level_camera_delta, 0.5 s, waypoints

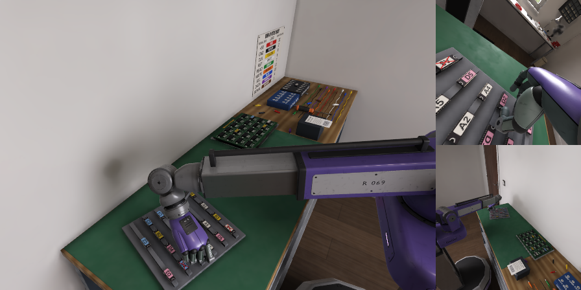R -49 626 403, -3 100 -3, 67 0 -74, 19, tips 17 21 105, 17 74 105, 6 36 86, -8 32 78, -19 32 70. Base. Camera 654, 1 55 83, 100 -2 0

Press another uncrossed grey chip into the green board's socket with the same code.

R500504501499499500499t500500500i500499500m500500500r500499499l500500500 B500500500
